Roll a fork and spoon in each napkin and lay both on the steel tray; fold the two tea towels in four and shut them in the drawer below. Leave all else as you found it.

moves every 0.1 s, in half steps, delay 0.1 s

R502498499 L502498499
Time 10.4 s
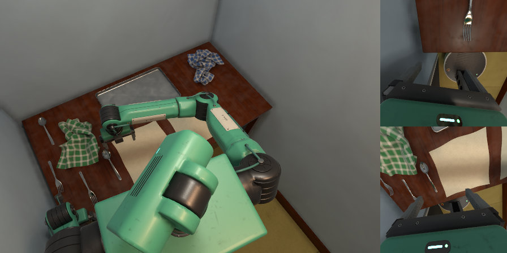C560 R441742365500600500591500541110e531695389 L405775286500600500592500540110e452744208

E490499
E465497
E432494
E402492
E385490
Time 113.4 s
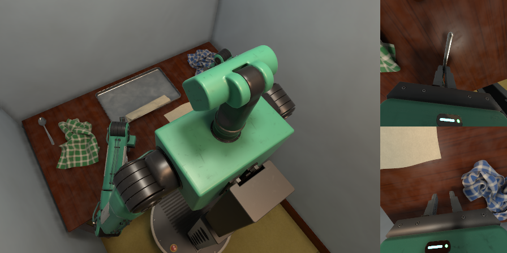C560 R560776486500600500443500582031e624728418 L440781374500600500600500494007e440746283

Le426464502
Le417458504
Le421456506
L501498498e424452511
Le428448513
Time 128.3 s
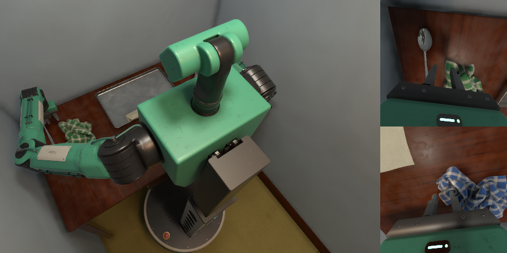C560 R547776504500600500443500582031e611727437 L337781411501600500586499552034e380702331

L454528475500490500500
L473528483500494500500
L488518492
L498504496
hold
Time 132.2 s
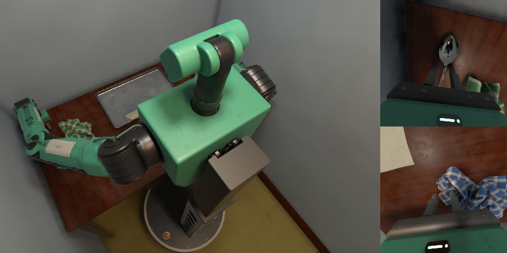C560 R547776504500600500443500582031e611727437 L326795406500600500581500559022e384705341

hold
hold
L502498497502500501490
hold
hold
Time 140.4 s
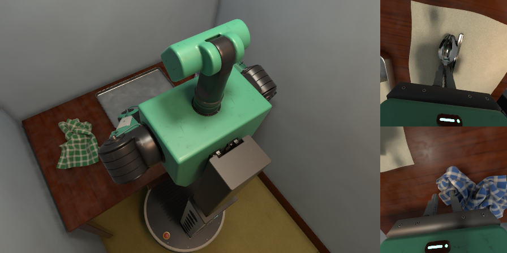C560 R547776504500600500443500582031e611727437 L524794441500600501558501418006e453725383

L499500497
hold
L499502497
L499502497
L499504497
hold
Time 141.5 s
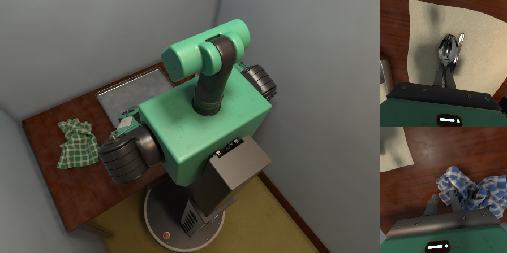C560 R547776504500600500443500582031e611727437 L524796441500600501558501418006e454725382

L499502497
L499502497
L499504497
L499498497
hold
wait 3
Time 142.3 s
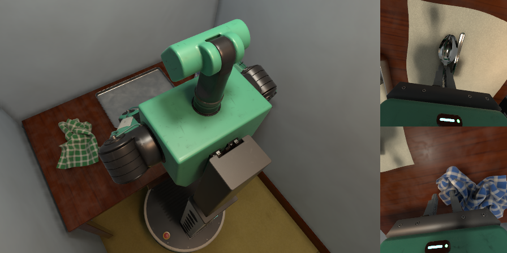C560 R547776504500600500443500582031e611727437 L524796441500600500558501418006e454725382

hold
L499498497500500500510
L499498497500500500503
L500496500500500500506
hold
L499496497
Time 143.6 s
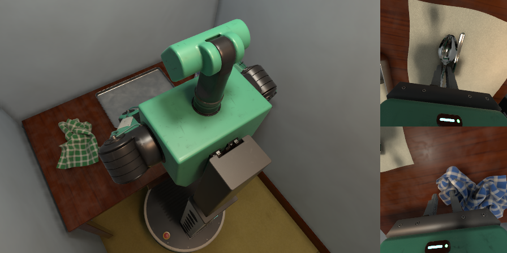C560 R547776504500600500443500582031e611727437 L524796441500600500558500418013e454725382

R501504467 L497454498
R497508454500500500497 L491460496
R491510443 L472472491
R484514435 L453484487500502500506
R477516428 L435492484
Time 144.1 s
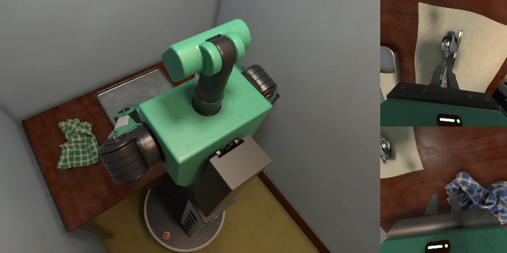C560 R546779494500600500443500582028e614729432 L520787440500600500558500419022e450724383

R475518427 L430494485
R477520431 L430498488500502500500
R480522435e498520464 L434504493500502500504
R478528436 L435512496
R479530442 L435518499
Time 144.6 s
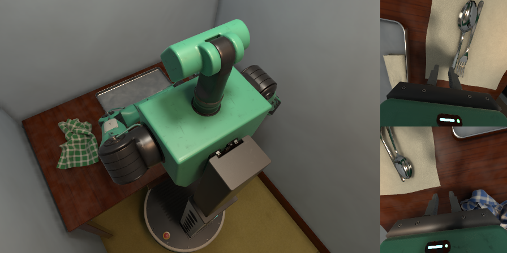C560 R540785476500600500443500582028e616733423 L503787438500600501557500418026e435724378

R483524454 L447516500
R488518465 L460514502
R493510483 L480506501
hold
hold
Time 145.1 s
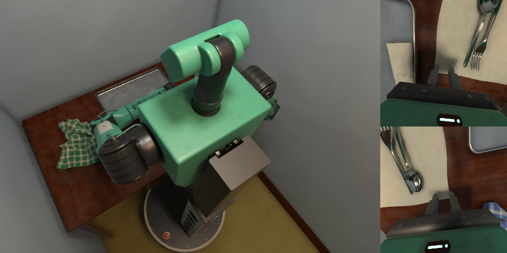C560 R537790468500600500443500582028e615736417 L492790438500600500557500418026e427724374

hold
R502502497 L497506498
R502510497 L494512498
R504514498 L493516500498500499500
R502514497 L493514500
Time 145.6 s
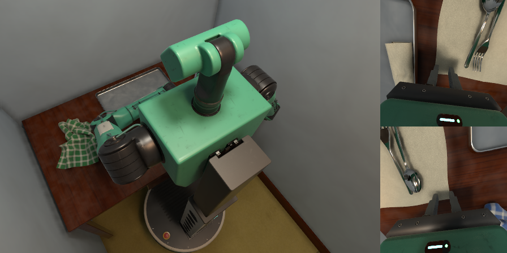C560 R537792468500600500443500582028e615736417 L492792438500600500557500418026e427724374

R502512497 L493514500e501498503
R502512497 L494514498e499498502
L496508499
R501502498
L499498497
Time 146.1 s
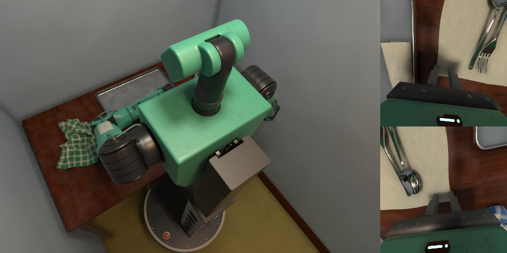C560 R538795468500600500443500582028e615736416 L490795439500600500557499418026e427724373

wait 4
R497496498
hold
hold
hold
L499500497
R499502497 L499502497
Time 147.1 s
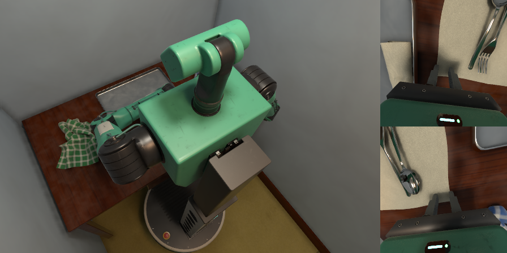C560 R538795468500600500443500582028e615736416 L490795439500600500557499418026e427724373

R499504497 L499504497
R499504497 L499504497
R501504498 L501504498
R501504498 L499504497
R499504497 L499506497
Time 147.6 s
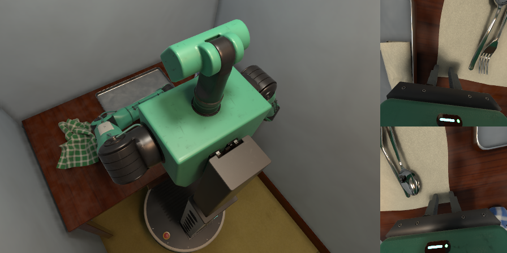C560 R538796468500600500443500582028e615736416 L490796439500600500557500418026e428724373

R499504497500500500497 L499504497
R501504498500500500492 L499504497500500500496
R502504497
L501504496
hold
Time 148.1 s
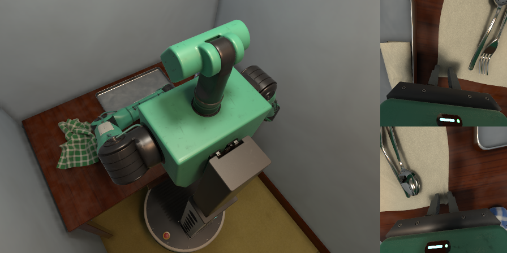C560 R538796467500600500443500582020e615736416 L490796439500600500557500418022e428724373

R502504497500500500497 L501504496500500500496
L502504494
R502502497500500500497 L502504494498500499495
R503504495
L501504496
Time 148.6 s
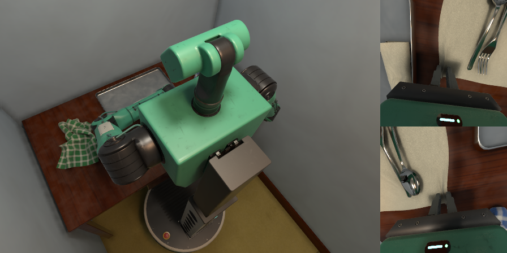C560 R538796467500600500443500582014e615736415 L491796439500600500557500418014e428724373

R501502496
R501502496501500498496 L501504496500500500497
L502504494
R502504497500500500500
hold
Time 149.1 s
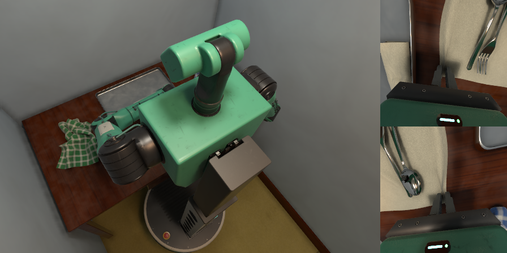C560 R538796467500600500443500582010e616736415 L491796438500600500557500418011e428724373

R501502496500500500497 L501502496500500500497
R502502494 L501504496
R502504494500500500497 L501504496500500500497
L502504494
R503504495
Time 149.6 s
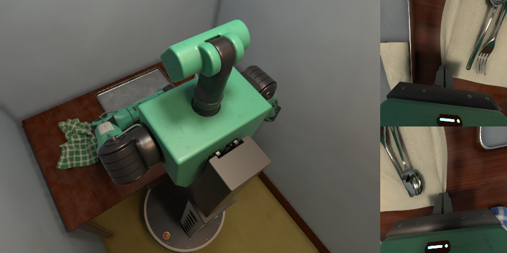C560 R538796467500600500443499582002e616736415 L491796438500600500557500418002e428724373

L500504493
R502502494 L500504493
R502504494
L501504496
hold
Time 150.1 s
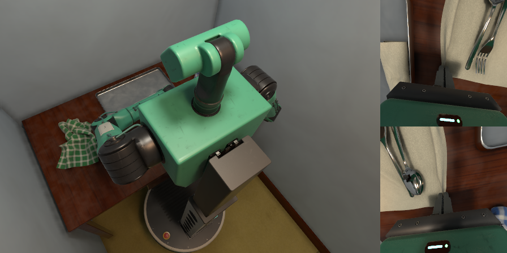C560 R539796466499600500443499582002e617736415 L491796438500600500557500418002e428725373

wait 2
R502498497 L501498496
R503492495 L501494496
R503486495 L500486493
R503480492 L501478491
R503478492499500497500 L502476490499500497500
R503480492 L504478491
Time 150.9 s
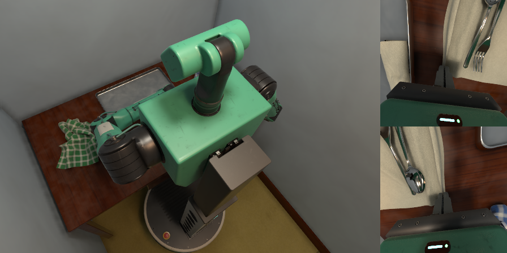C560 R539794466500600500443500582002e618735415 L492794437500600500557500418002e427724373

R504482491 L506480487
R508484488 L509482484
R509486487 L510484482
R509488484 L511486481
R507492486 L511490481
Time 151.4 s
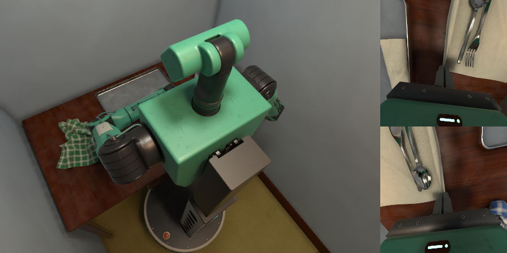C560 R541790464501600500443501582002e620734415 L494789434501600499557499418002e425724372

R507496486 L511494481
R509496484 L512496479
R509496484 L513496477
R510498485 L513496477
R511498484 L512496479
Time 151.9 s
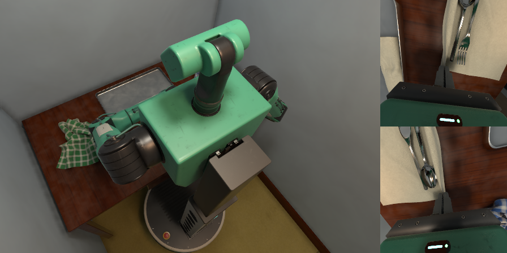C560 R543789460501600500443501582002e624732412 L497787429501600499557499418002e426726370

R510498482 L512498479
R509498484 L512500479
R509500484 L512500479
R510500482 L512500479
R510500482e509498484 L512502479
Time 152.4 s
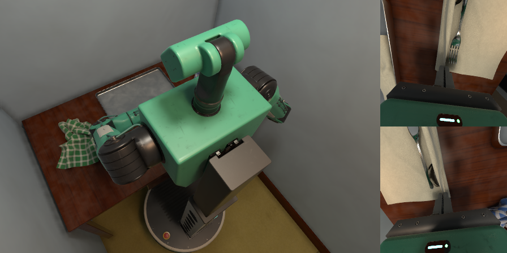C560 R546789456501600500443501582002e626731410 L500787424501600499557499418002e426727369

R510502482 L512504479
R510504482 L512506479
R511506484 L511508481
R509506487 L509506484
R505504489 L506504487
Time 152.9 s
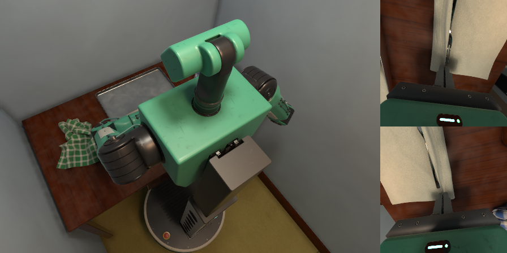C560 R549790452501600500443501582002e629730407 L504789420501600499557499418002e428729367

R503500492
hold
hold
hold
R502500497 L501500496
R503502495 L503500492
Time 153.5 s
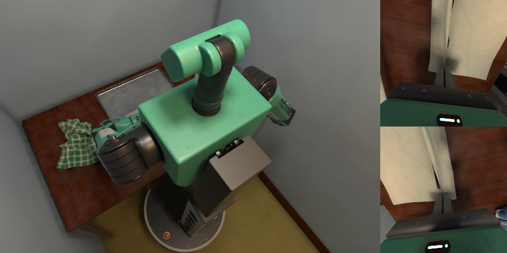C560 R549791451501600500443501582002e630729406 L504790418501600499557499418002e428729367

R504502491 L505502489502500501500
R505502489502500501500 L505502489
R505502489 L506504487
R507504490 L508504488
R506504492 L507502490
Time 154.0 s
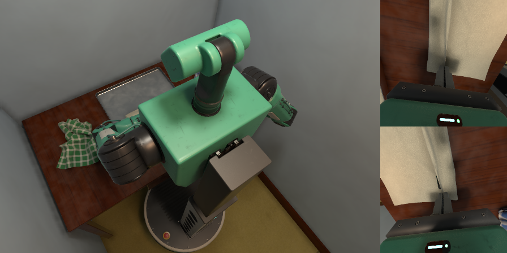C560 R550792450500600500443500582002e631729404 L506791417500600500557500418002e429730366

R505502493 L503500492
hold
R499498497
hold
hold
R501496496499500502513 L502498494502500501513
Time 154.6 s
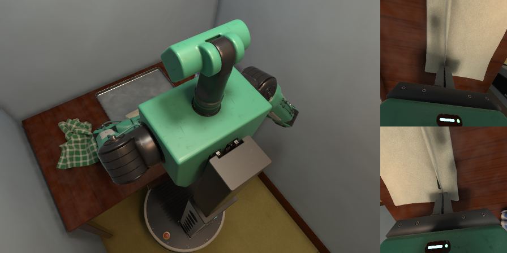C560 R551792449500600500443500582002e632728403 L507791415500600500557500418002e429731366

R502494494499500502515 L503498492502500501515
R503494492 L504496491
R504494491500500500503 L503496492500500500503
R504496491 L503496492
R503496492 L503496492
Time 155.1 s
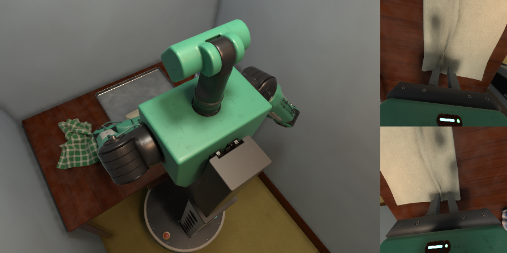C560 R552792448499600499443500582020e633727403 L507791414500600500557501418020e429731365

R502496494
L501498496
hold
hold
R503492492503500499503 L505494493500500500503
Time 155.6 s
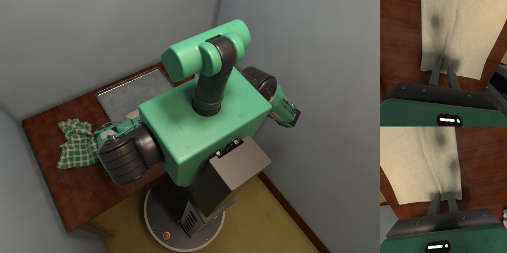C560 R552791447499600499443500582020e634727402 L508791413500600500557500418020e430731365

R509488484503500499506 L509488487500500500506
R515484474 L513484477e502498504
R520484468 L517486473
R521488466501498498500e522484479 L518490471
R521496466e520486475 L519496469
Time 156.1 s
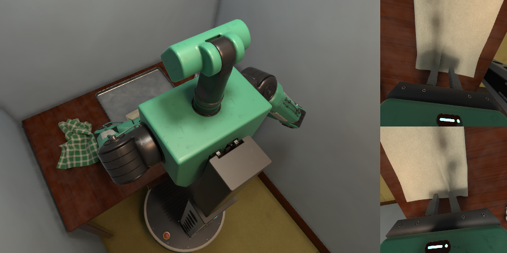C560 R557788441500600501443499582026e639723398 L512788408500600500557501418026e430732365

R521500463 L519498469
R522500462 L519498469
R521500463 L520500468
R522500462 L520500468
R520502460 L520502468
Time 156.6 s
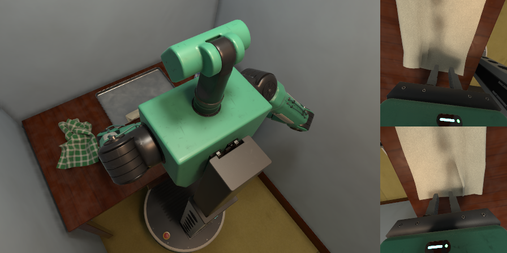C560 R562788433500600501443499582026e644719393 L516788401500600500557501418026e432734363

R521502459 L520502468
R521504459 L519506465
R520504460e516480470 L519506465
R516504467e511486474 L515506471
R509502477e507490483 L511504481
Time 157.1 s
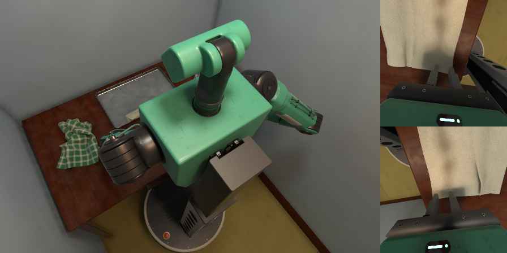C560 R567790423500600501443499582026e649713386 L522790393499600500557501418026e436737360

R505500486e505494493 L505502489
Re501498498
hold
hold
R499506497 L499504497
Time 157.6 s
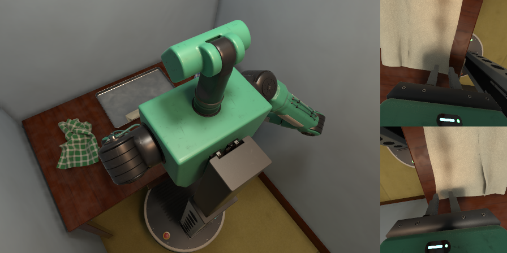C560 R568790421500600501443499582026e650711384 L523790392499600500557500418026e437738360

R499512494 L499510497499500497500
R500514493499500502500 L499514497
R500514493 L499514497
R500514493498502499500 L499514497
R499514494 L499512497
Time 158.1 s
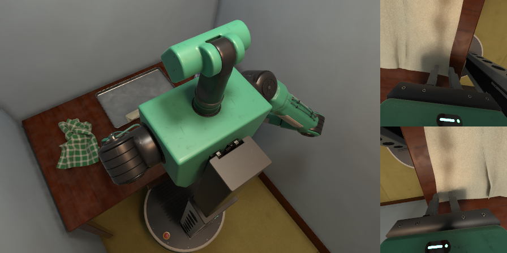C560 R568793420500600500443500582026e650712383 L523793392501600500557500418026e436738359

R498508496500500500500 L499508497
R499502497
hold
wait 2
R499500497 L499500497
R499502497 L499502497
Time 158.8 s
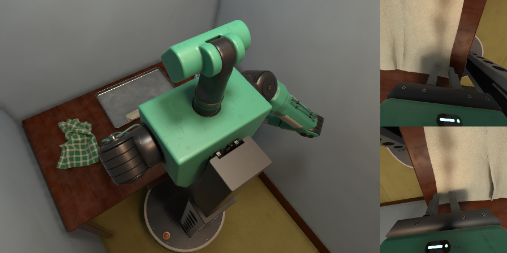C560 R568795419500600500443500582026e649713383 L522795392501600500557500418026e437738358

R499504497 L499506497
R498504499 L499506497
R498504499 L499504497
L501504498
R499504497 L501504498
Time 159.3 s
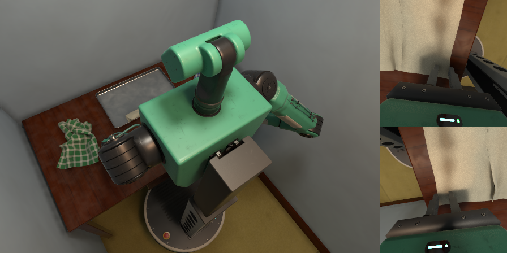C560 R568796419500600500443500582026e649713383 L522796391501600500557500418026e437739358

R499504497500500500495 L501504498500500500496
L498504499
R498502499
L498504499
R500504500500500500497 L498504499500498500495
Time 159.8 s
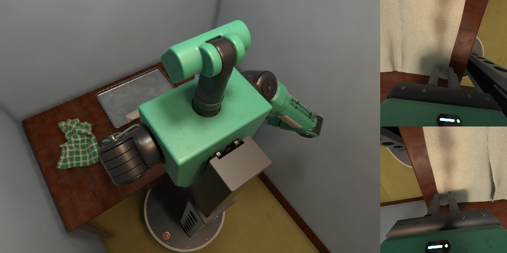C560 R568796419500600499443501582021e648714383 L523797392500600500557500418022e437739358

R500504500500500500497
R500502500502500501495 L498504499500500500497
hold
R500504500500500500496 L498504499500500500495
hold
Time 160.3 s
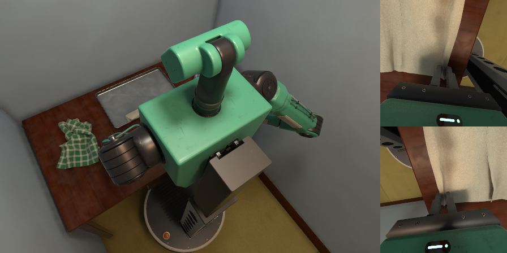C560 R568796420500600500443500582010e648714383 L523797392500600500557500418010e437739358

R500502500500500500497 L497504501500500500497
hold
R500504500500500500497
hold
R500502500 L497504501500500500495
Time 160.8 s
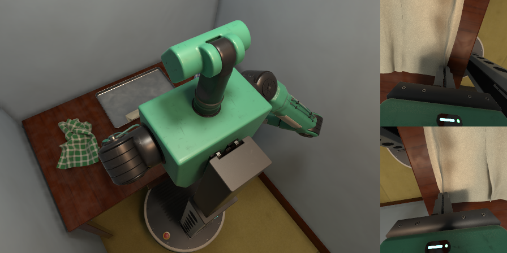C560 R568796420500600499443500582001e648714383 L522797392500600500557499418004e437739358

hold
R498504499 L496504499
R498504499
hold
hold
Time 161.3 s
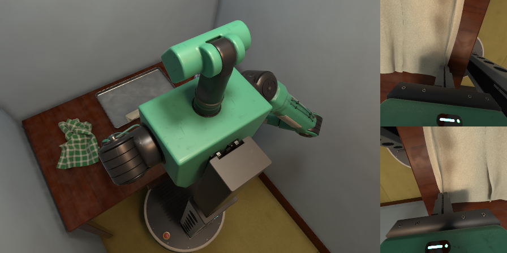C560 R567796420500600499443501582001e648714384 L522797392500600499557499418002e437739358

R500502500
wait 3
R498496499 L497498501
R497490501503502499500 L494490501
R497480505 L492478504
R494472505 L491470506
R493470507 L492468509502500501500
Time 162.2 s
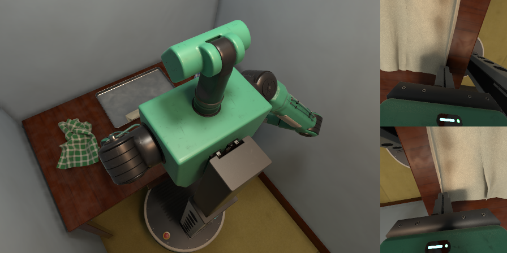C560 R567793421500600500444500583001e648714384 L521793393500600500557499418002e436738359

R492474509501500498500 L492472509
R491476513 L492474512
R490476515 L490476515
R487476518 L487476518
R485478519 L486478517
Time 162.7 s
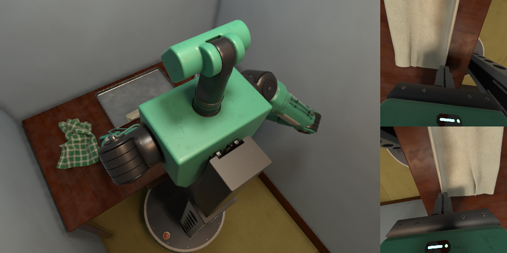C560 R564787425500600501444500583001e648714388 L519787397500600500557500418002e434736361

R484478520 L485480519
R484480520e487514515 L485482521
R484482523e484516516 L485484521
R483486525 L485486521
R483488525 L482488522
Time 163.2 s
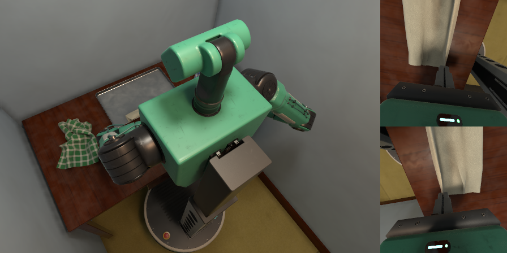C560 R560782431501600501444500583001e645717392 L515782403500600500557500418002e432733364

R482490522 L484492520
R482492522 L484494520
R482492522 L485494521
R481492524 L484494523
R482494526 L482494522
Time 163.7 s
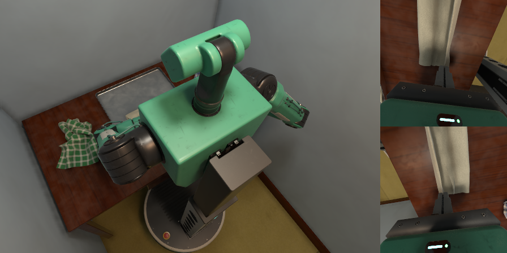C560 R555780438501600501443500583001e640722400 L511780410500600500557500418002e430731366

R483496525 L484494520
R481494524 L484496520
R480494525 L482496522
R482496526e476518517 L482498522
R483498525 L482498522
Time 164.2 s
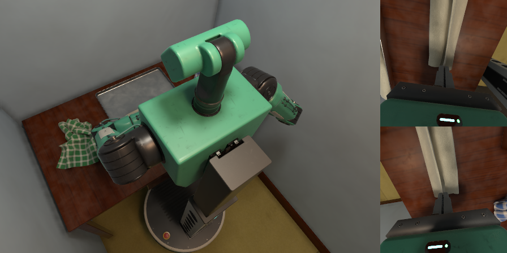C560 R551779445501600500443500582001e635725405 L507779415500600500557500418002e428729367

R483500525 L484500520
R483502525 L485502521
R484504523 L485506521
R484508523 L485508521
R481510524 L484512520
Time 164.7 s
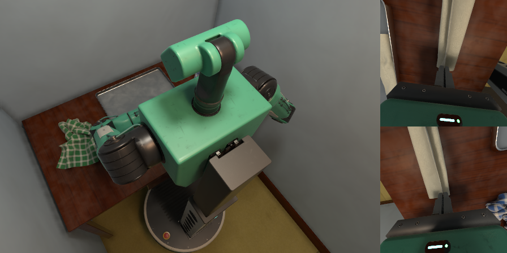C560 R546780453501600500443500582001e629729410 L502781422500600500557500418002e427727369

R482510522 L484512520
R484510523 L484512520
R484512523 L486512520
R485514521 L485514519
R484512520 L485514519
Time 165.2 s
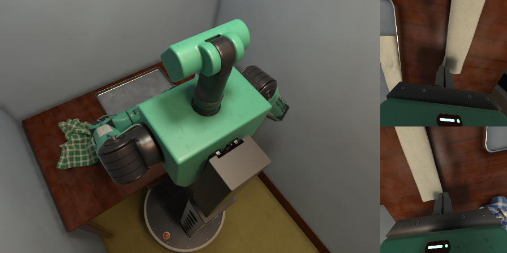C560 R542784459501600500443500582001e623732414 L498784428500600500557500418002e426726370

R484514520e475514507 L485514519
R485516521 L487516518
R486516520 L487518518
R484516520502500501500 L486518517
R485518519 L487518515
